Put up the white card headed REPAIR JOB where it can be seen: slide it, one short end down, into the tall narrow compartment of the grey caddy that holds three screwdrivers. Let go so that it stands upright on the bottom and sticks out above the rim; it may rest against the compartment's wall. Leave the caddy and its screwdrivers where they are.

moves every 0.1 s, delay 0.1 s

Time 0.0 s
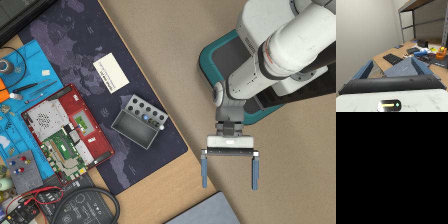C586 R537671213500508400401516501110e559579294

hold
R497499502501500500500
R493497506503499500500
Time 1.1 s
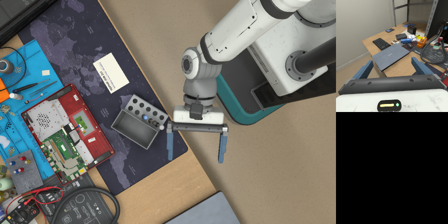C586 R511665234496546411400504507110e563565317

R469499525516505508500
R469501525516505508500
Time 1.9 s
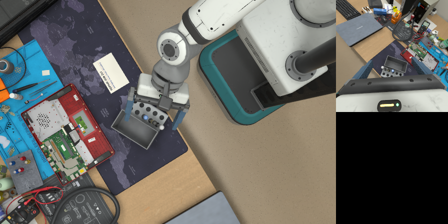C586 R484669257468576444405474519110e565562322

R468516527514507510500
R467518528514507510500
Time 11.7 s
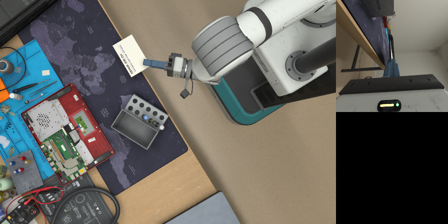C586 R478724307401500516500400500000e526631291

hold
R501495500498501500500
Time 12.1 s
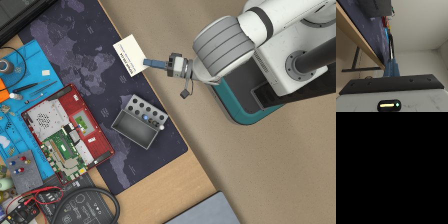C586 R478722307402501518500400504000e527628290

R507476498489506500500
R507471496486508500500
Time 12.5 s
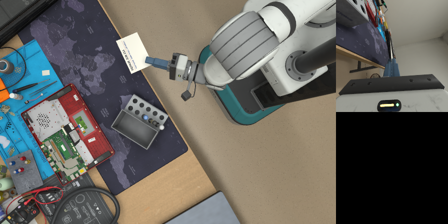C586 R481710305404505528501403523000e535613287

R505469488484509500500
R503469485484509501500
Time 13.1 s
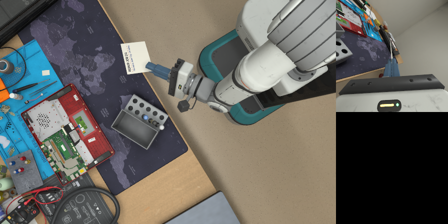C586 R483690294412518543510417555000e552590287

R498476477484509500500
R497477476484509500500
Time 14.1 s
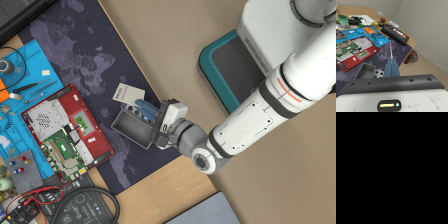C586 R478670264428547552536462585000e563580288

R492496466484508501500
R491502466484509501500
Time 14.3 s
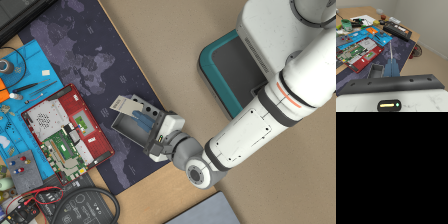C586 R476669256431553550542472587000e563582286

R491510468485509500500
R492518473486508500500
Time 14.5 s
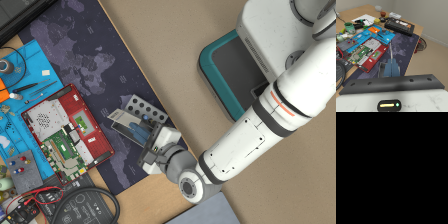C586 R474671249435558548548482586000e561586283

R495524480487506500500
R497522490492503500500
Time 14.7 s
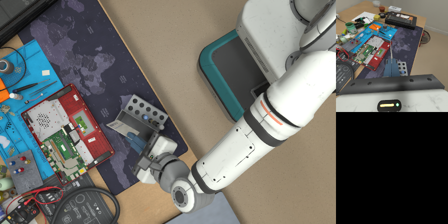C586 R473678244437564545553492585000e559590281

R499516497497501500500
R499509499
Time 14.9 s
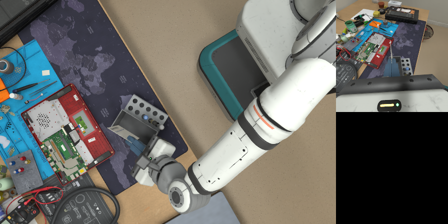C586 R473680244438564545553493584000e558592280

hold
hold
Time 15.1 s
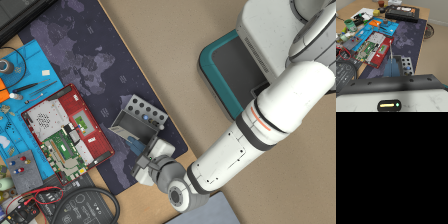C586 R473681243438564545553493584000e557593279

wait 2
R500504500
R500511500
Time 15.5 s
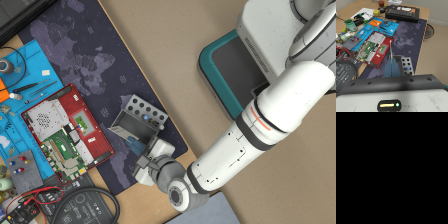C586 R473681243438564544553493584000e557593279

R500520500
R500527500
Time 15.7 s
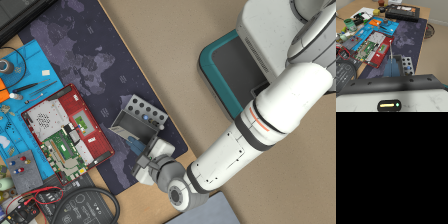C586 R473685243438564544553493584000e557595278

R500531499
R499532499
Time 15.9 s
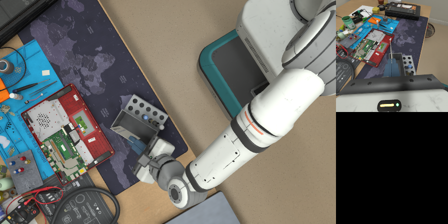C586 R472691243438564545553493584000e555599276

R500532499
R500529500
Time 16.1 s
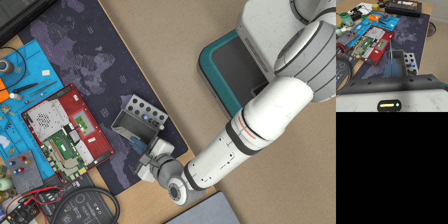C586 R472698243438564545553493584000e554603274

R500521500
R500513500
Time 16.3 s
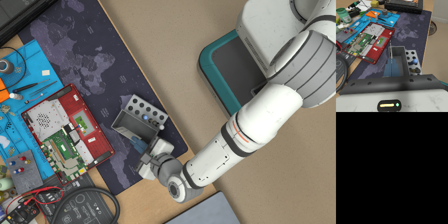C586 R472704243438564545553493584000e553607273

R500508500
R500505500
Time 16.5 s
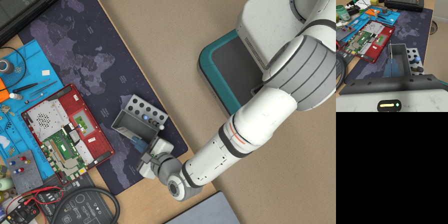C586 R472707243437564545553493584000e552608273

hold
hold
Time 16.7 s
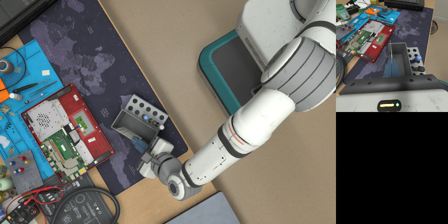C586 R472708243437564545553493584000e552608272

hold
R500500500500500500532
hold
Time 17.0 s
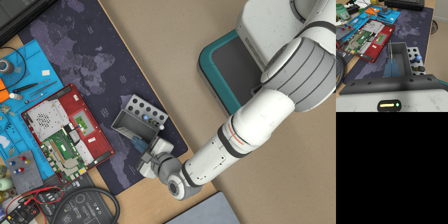C586 R472708243437564544553493585000e552608272

hold
hold
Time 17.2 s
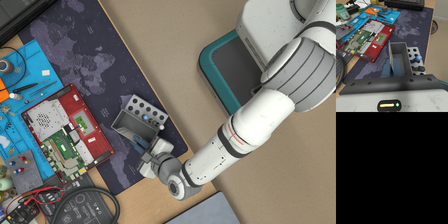C586 R472708243437564544553493584015e552608272

hold
hold
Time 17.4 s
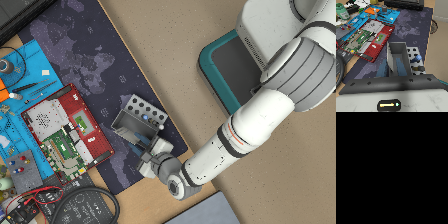C586 R472708243437564544553493584032e552608272

hold
hold
R500498500
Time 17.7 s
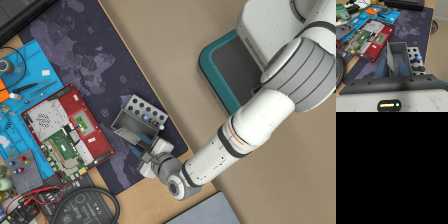C586 R472708243437564544553493584032e552608272

R502493499
R504486498
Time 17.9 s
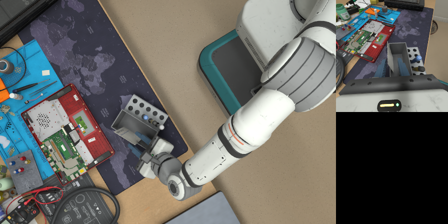C586 R473706243437564544553493585032e553607273

R506478497
R509471498
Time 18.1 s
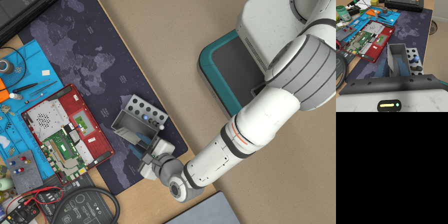C586 R474702242437564544553493585032e554604273

R513466503
R514465508
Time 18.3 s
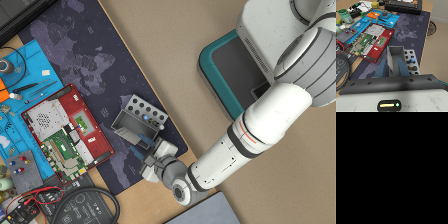C586 R477695242437564544553493585032e557598275

R514469511
R512476510
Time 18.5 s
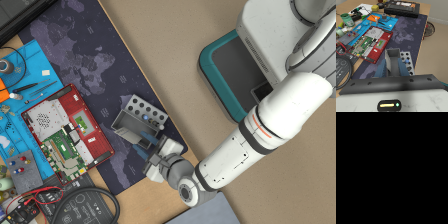C586 R480688245437564544553493585032e560592278

R508484507
R504491504
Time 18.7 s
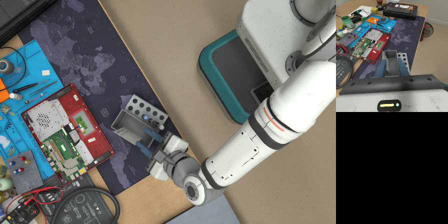C586 R482684246437564544553493585032e562589280

hold
hold
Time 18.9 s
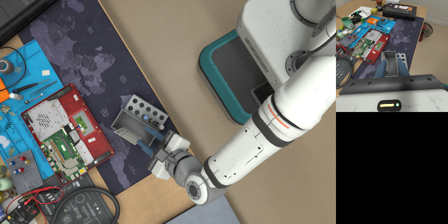C586 R482683246437564544553493585032e562588280

hold
hold
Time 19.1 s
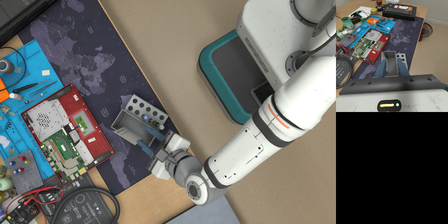C586 R482683246437564544553493585032e562588280

hold
hold
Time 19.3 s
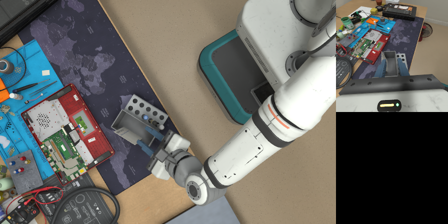C586 R482683246438564545553493584032e562588280

hold
hold
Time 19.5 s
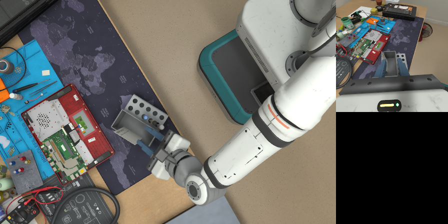C586 R482683246438564545553493584032e562588280

hold
hold
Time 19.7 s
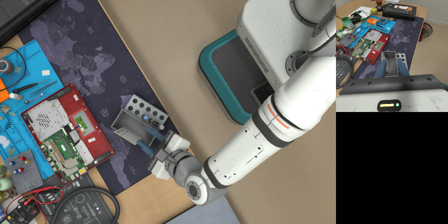C586 R482683246438564545553493584032e562588280

done
